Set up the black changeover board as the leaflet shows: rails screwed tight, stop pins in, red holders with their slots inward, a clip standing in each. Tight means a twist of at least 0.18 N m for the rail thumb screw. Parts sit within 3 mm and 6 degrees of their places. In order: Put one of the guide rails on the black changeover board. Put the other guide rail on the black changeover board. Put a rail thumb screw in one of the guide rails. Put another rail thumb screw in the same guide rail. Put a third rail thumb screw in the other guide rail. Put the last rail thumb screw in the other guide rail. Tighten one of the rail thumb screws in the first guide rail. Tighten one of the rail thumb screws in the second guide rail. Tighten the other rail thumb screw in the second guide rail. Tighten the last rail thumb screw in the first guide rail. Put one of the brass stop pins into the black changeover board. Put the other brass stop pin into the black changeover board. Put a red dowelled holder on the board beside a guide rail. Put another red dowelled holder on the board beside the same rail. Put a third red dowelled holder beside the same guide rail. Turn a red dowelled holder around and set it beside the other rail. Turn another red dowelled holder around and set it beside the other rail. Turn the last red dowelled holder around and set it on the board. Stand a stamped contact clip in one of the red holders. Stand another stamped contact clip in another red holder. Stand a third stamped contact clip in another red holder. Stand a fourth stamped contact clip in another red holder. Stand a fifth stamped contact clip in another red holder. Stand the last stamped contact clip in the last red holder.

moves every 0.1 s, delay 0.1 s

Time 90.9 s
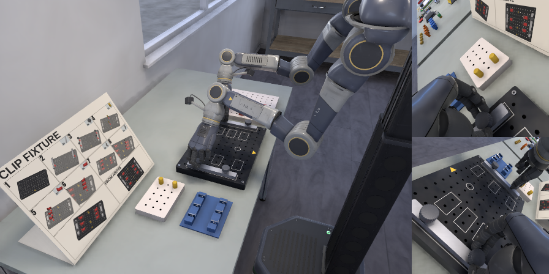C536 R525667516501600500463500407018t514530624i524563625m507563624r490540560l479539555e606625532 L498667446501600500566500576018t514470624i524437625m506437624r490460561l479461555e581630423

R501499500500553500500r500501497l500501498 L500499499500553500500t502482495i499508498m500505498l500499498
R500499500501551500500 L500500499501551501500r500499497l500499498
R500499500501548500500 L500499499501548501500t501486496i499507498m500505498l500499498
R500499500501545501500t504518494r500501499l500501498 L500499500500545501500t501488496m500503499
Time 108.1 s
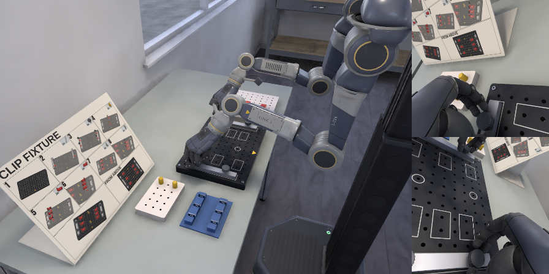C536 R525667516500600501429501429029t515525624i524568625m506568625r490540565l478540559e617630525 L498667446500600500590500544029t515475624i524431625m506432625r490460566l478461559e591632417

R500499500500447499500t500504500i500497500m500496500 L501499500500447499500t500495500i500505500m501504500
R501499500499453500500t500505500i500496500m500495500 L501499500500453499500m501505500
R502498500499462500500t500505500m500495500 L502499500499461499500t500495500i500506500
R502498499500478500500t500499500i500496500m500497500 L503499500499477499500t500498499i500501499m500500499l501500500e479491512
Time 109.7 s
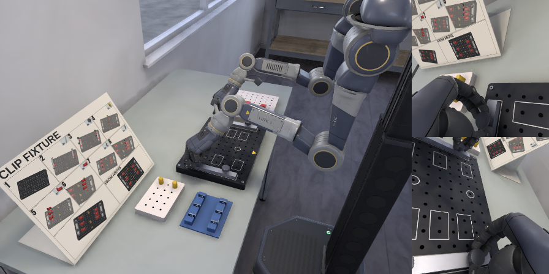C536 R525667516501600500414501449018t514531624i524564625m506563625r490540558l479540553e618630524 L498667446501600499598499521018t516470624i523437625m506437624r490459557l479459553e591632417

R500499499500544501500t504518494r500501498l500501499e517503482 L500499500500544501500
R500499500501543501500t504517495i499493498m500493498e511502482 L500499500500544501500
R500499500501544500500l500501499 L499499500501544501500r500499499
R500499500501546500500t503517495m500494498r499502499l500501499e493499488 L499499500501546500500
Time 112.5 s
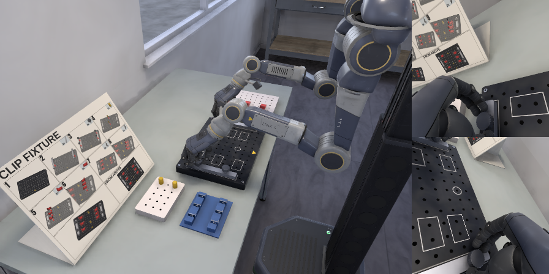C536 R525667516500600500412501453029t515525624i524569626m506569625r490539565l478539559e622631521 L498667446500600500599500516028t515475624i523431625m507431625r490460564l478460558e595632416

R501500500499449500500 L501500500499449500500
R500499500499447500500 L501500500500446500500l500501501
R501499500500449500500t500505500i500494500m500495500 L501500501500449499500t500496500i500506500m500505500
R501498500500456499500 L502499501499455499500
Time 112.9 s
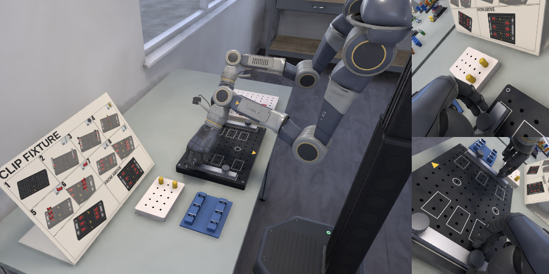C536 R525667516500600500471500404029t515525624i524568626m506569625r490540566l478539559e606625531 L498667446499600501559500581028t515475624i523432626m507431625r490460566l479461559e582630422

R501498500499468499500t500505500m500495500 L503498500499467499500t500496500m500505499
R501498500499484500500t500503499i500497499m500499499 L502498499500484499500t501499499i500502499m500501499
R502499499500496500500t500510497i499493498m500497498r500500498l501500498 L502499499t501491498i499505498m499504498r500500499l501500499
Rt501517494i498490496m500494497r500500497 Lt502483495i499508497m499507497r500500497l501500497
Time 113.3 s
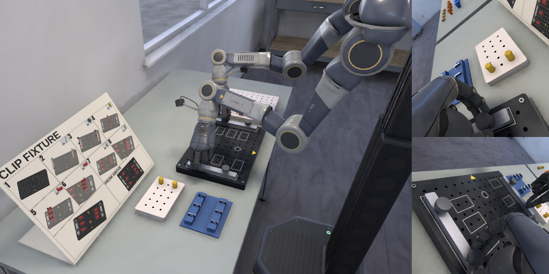C536 R525667516500600499509499400021t515528624i524564626m506564625r490540566l478539559e594618535 L498667446499600500524500597022t515473624i524437626m507436625r490460566l478461559e571626430

Rt501516495l501501497 Lt502482495i499509497m499507497
R501499500500506500500t502518494i499490497m499494498r500500497 L501499500500506499500t503476491i498513496m500510496r500500497
R501498499500517500500t502519494r500500497l501500498e514508500 L501499499500517500500t503472489i498515495m500512495r500500497l501500498
R501498499501527500500t503520494i499488497m499492498l500500498 L501499499500527500500t503472489i497516495m500513495l501499498
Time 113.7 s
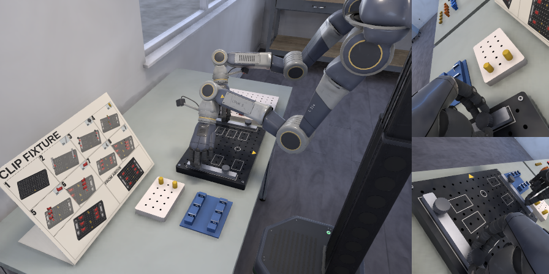C536 R525667516501600500497500400018t514530624i524563625m506562624r490540562l479540556e597619535 L498667446500600500535500594017t515470624i524438625m506438624r490460562l479461556e573628428

R501499499501534500500i498488496m500492497r500500497l500500498 L501499499500535500500t503471489i497516494r500500497l501499498
R501499499500538500500t504523492i497487495m500491496l500500498 L500499499500539500500r500500497l500500498
R501499500500540500500t505526490i497486495m500491496r500501497l500501498 L500499499500539500500l500500498
R501499500500540500500t506529488i497485494m500489495l500501498 L501499499500539501500r500499497l500500498
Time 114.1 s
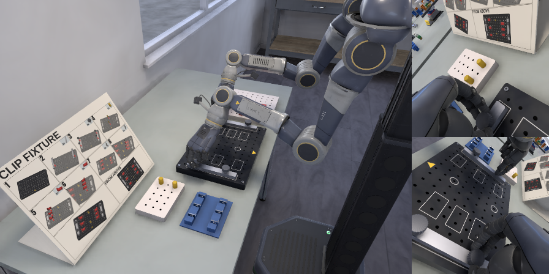C536 R525667516501600500451500413017t513530624i524562625m506561624r490540559l479540554e607625531 L498667446501600500575500566017t515470624i523438625m506438624r490460559l479460554e582630422

R501499500501540501500r500501498l500501498 L501499499500540501500
R501499499501540500500i497484494r500501499 L500499500500540500500
R501499499500540500500r500501499 L500499500501540500500t502471488r499499499l500499499
R501499499501540500500 L500499500501540500500
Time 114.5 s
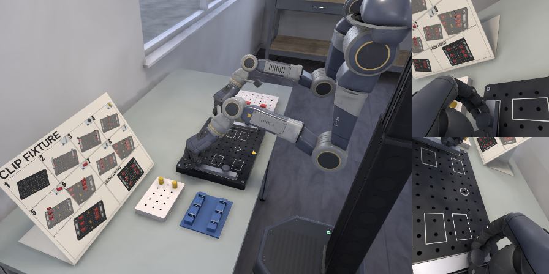C536 R525667516501600500410501457017t514531624i524563625m506561624r490541557l478541551e620630523 L498667446501600499599499511017t516470624i523438625m506438624r490459557l479460552e593632416

R501499499501540500500 L500499500500540501500
R501499499501540500500r499501499 L500499500500540501500r500498499l500499499
R500499499501540500500 L500499500500540500500
R500499500501540500500 L500499501500540500500
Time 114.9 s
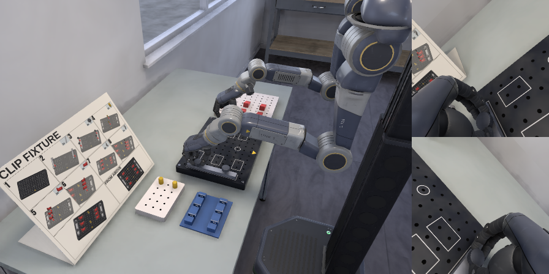C536 R525667516501600500403501524017t514531624i524563625m506561624r490542556l478541551e627632518 L498667446500600500584499446017t516470624i523437625m506439624r490457556l478458551e593632416

R500499500501540500500 L500499501500540500500
R500499500501540500500 L501499501500540500500
R500499500501540500500 L501499501500541500500t499471488m500510495
R500499500501540500500t508529488r500501500 L501499501500541499500
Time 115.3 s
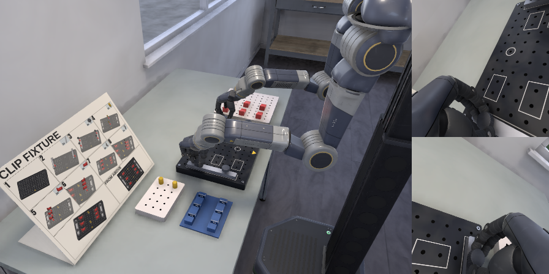C536 R525667516500600499428501570016t513531624i524562625m506562624r489542556l478541551e621631518 L498667446499600499545500411017t519470624i523437625m506440624r490457556l478458551e584631416

R501499501501540500500 L502499501500540499500t496471488
R501498501500538500500 L503499501500538500500
R501498501500534499500 L503499501500534500500t493471488m499508496
R501498501501525499500t512529488 L503498501500525500500
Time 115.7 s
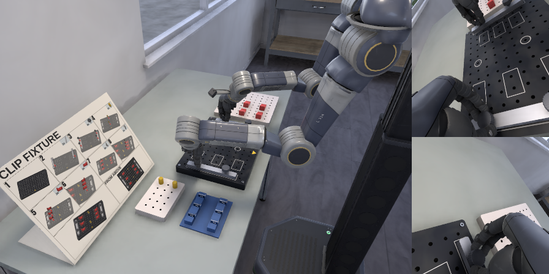C536 R525667516500600500478500598016t510531623i524562625m506563624r490543556l478541551e607628515 L497667446500600500489500401016t522469624i523436626m506441623r490457556l478458551e568626415

R502498501501512499500 L503498501500512500500t489472489i499518494m500507497
Rt515529489m499486494
Rt516529488 Lt487473488
hold
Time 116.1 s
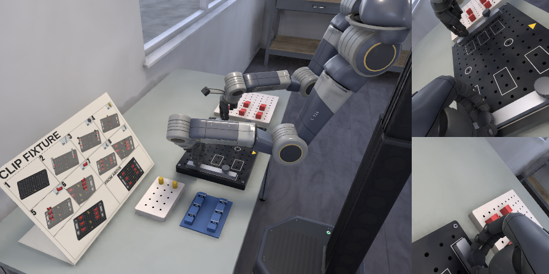C536 R525667516501600501494500600016t509531623i525561625m506563624r490543556l478541551e601625513 L497667446500600500473500404015t523469624i525436626m505441624r490457556l478458551e562624414

Rt509517495i498492497m499492497 Lt492485495i498510497m500504498
Rt500502500i500499500m500499500 Lt499499500i499501500m500501500
Rt499499500i500501500m500502500 Lt500501500i499498500m500499500
Rt500498500i500503500m501503500 Lt500502500i500497500m500497500
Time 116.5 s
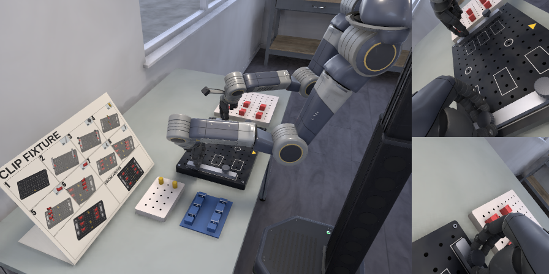C536 R525667516501600501494499600019t509529624i525562625m506564625r490543556l478541551e601625513 L498667446500600500473500404018t524471624i524435626m505441624r490457556l478458551e562624414

Rt501497500i500504500m500504500 Lt499503500i500496500m500496500
Rt502494500i500507500m500507500r500499502l500500501 Lt497506500i500494500m500492500r500501502l500501501
Rt504494500i499506500m500504500r500498503 Lt494506500m501491501r500502504l500501503
Rt504496500m500503500r501497505l501498505 Lt494504500r500504505l501502506
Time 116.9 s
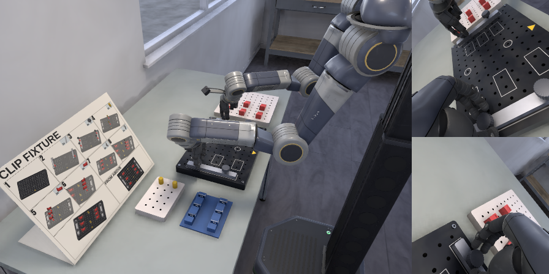C536 R525667516501600501494500600031t511523624i525569625m506570625r490542558l478541552e601625513 L498667446500600500473500404030t521476624i524430626m505433624r490458558l478459552e562624414

Rt504499500r500499506l500499503 Lt495501500r500502506
Rl501498505 Lt497500500r500500504l500501502
R502497500r500500504l501499504 L501496500r500499503l500500502
R501490500 L502490500r500500502
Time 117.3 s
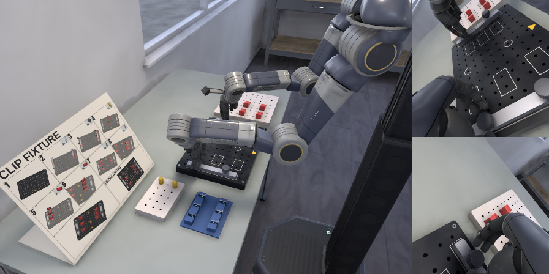C536 R525666516501600500494500600033t514522624i524570625m506571625r490541564l479539557e601625513 L498667446500600500473500404033t516477624i524429626m506429625r490459563l478461556e562624414

R503485500500498500500r500500502 L503485500500498500500r500500502
R508483499499493500500r500500501l500500501 L507482498500494500500r500500502l500500502
R514486496499485500500 L513483496500488500500
R522492493500477501500 L521490493500479500500
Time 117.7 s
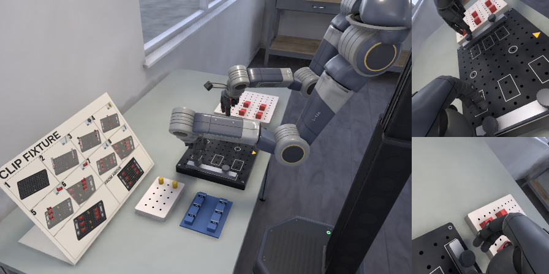C536 R527661515501600500486501599033t514522624i524570625m506571625r490540566l479539559e602625514 L499661446500600500479500402034t516477624i524429626m506429625r490460566l478461558e563624414

R529497490500468501500 L529497490500471500500l501500501
R536499487500460500500 L536499488500464500500
R537500486500455500500 L538500487500458500500
R534500488500452500500 L536500487500454500500
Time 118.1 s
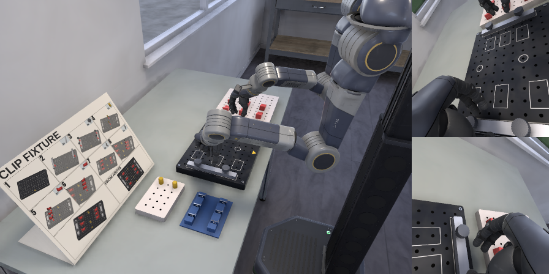C536 R542659510501600500431501572033t514522624i524570625m506571625r490540566l479539559e631632516 L515659440500600500536500407034t516477624i524429626m506429625r490460566l479461560e593632416

R525499491500451500500 L527499490500453500500
R512500496500453500500 L513499496500455499500
R502500500500455500500 L504500499500457499500e535492501
R499500501499456500500 L500501500500457500500e526493503
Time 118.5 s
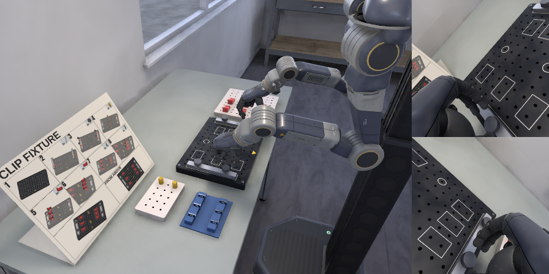C536 R549659507501600500400501508033t514522624i524570625m506571625r490540566l479539559e648630513 L522659437500600500587500451034t516477624i524429626m506429625r490460566l479461560e617629417

R499500501499456501500 L499500501500457500500
R501500500500455501500 L501499501500457500500
R501500499500455500500 L501500500499457500500
R501500499500454500500 L501500499499456500500
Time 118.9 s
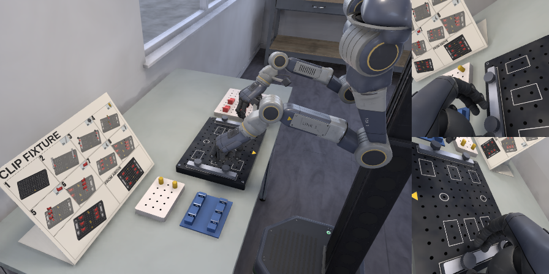C536 R549659507500600500417501444033t514522624i524570625m506571625r490540566l479539559e640632513 L522659438500600500599499515034t516477624i524429626m506429625r490460566l479461560e620628416

R500500500499451500500 L500500499500453500500
R500499500499451499500 L500500499500454500500
R500499500500455499500 L500500499499457500500
R501500500500462500500 L501500499499464499500
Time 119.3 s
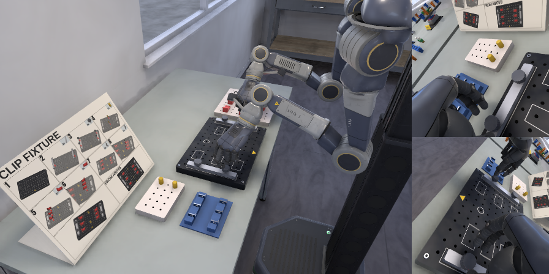C536 R548659507500600500467500406033t514522624i524570625m506571625r490540566l479539559e626632517 L522659438499600501573500568034t516477624i524429626m506429625r490460566l479461560e608631414

R502499500500470500500 L501499498500471499500
R502501500500478499500 L502501499500479499500
R502504499500487499500 L502504499500488499500
R502504499500494500500 L501505499500494499500
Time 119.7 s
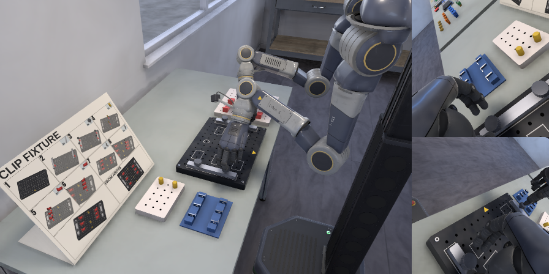C536 R548660507501600500509500400033t514522624i524570625m506571625r490540566l479539559e613629521 L522660437499600500540501592034t516477624i524429626m506429625r490460566l479461560e590632413

R501502500
R501501500
hold
hold
hold
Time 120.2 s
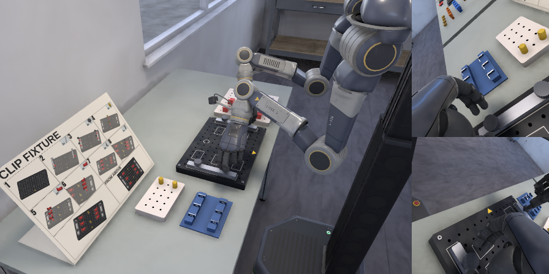C536 R549661507500600500511500401033t514522624i524570625m506571625r490540566l479539559e613629521 L522661437500600500538500592034t516477624i524429626m506429625r490460566l479461560e589632413

R500504500 L500505499500501500500
R500509499 L500511499
R500511499 L501513499
R501511500 L501512499
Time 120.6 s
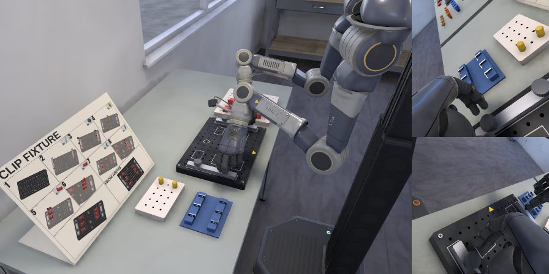C536 R548664507500600500511500401033t514522624i524570625m506571625r490540566l479539559e614629521 L522664437500600500539500592034t516477624i524429626m506429625r490460566l479461560e590632413

R501506500 L501507500
hold
hold
Rt501503500i500496500m500497500 Lt499496500i499506499m501504500
R501500500t501504500 Li499507499
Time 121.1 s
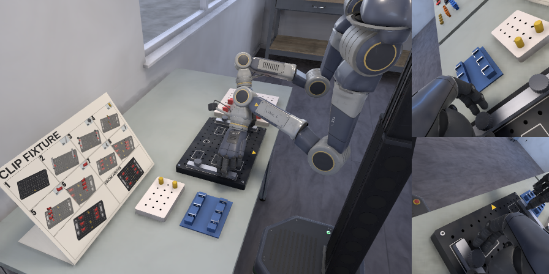C536 R548666507500600500511500401033t514522624i524570625m506570625r490540566l479539559e614629521 L522667437500600500539500592033t516477624i524429626m506429625r490460566l479461560e591632413

Ri500496500m500496500 Lt500496500m500505500
Rt500503500i500496500m500496500 Lt500496500i500504500m500505500
Ri500496500 Lt500496500m500504500
Rt500503500m500496500 Lt500496500
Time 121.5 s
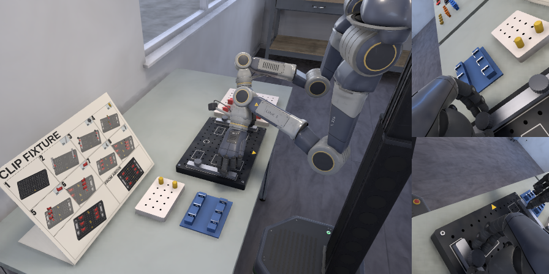C536 R548666507500600500511500401024t515527624i524565625m506566625r490540566l479539559e614629521 L522667437500600500539500592022t515473624i524436625m506436625r490460566l479461560e591632413

Ri499500500m500497501 Lt501494498i500502499m500502499r500500499l500500499
Rt500499500i500499500m500501500 Lt501486496i499506498m499506497r500500497l500500497
Rt500507499i499495499m500498499r500500499l500500499 Lt502480493i498509497m499509496
Rt501515496i499491498m500494497r500500497l500500497 Lr500500497l501500497
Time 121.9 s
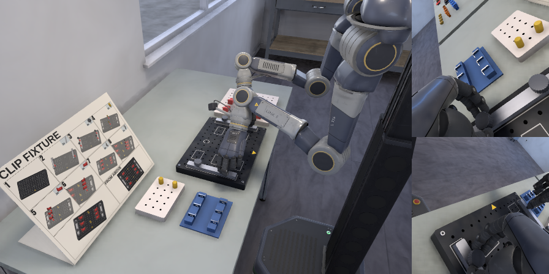C536 R548666507500600500511500401022t515527624i524564626m506564625r490540566l479539559e614629521 L522667437500600500539500592019t515471624i524436625m506437625r490460564l479461558e591632413

Rt501517495i499491497m499493497l501500497 Lt502480494i499510497m500509497r500500497l501499498
Rt501512497i499493498m500495498r500500497 Li499510497l501499498
Rt501513496i499491497m500493498r500500497l501501497 Lr500500497l500500498
Lt502481494l500500498
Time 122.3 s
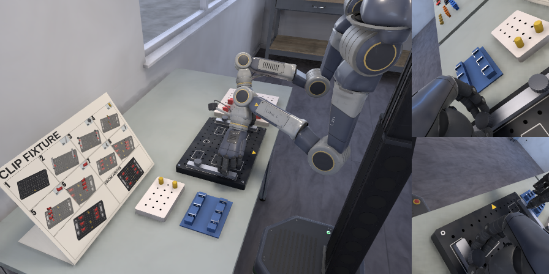C536 R548666507500600500511500401019t515529624i524563625m506563624r490540562l479539556e614629521 L522667437500600500539500592018t515470624i524437625m506437625r490460561l479460555e591632413

Rr500500497 Lt502482494r500500497l500500498
Rr500500497l500500498
Lt502483495i499508498m500507497r500499498l500499498
hold
Rt501515496r500501498l500501499 L500500499r499499499
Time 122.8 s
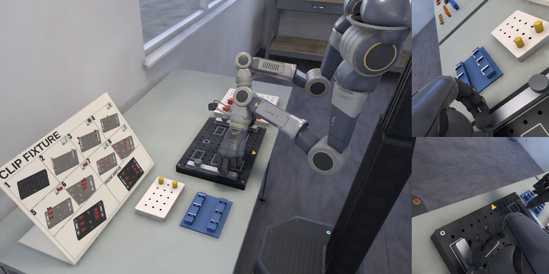C536 R548666507500600500511500401018t515529624i524562625m507563625r490541558l479540552e614629521 L522667437500600500539500592018t515471624i524437625m507438625r490459557l479459551e591632413

Lt502484495r499499499l500499499
hold
Rr499501499l500501499 Lt502485496i498507498m499506498r500499499
Lr500499499
R501499500501508500500r499501499l500501499 L500500499500509500500
R501499500501523500500r500502499 L500500499500524500500
R501500500500537500500 L501500499501538500500
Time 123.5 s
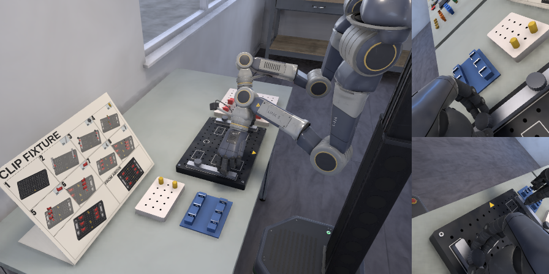C536 R548666507501600500501500400018t515529624i525562625m507563625r490542556l478542551e615630520 L521667437500600500548500587019t515471624i523437625m506438625r490458556l478458551e593632413

R500500500500547500500 L501500499501547500500
R500500500500549500500 L500500500500549501500
R501500500501546500500 L500500500500547501500t500485495m500504498r500499500
R501500500501544500500t503515496 L500500500500545501500t499486496i500507498
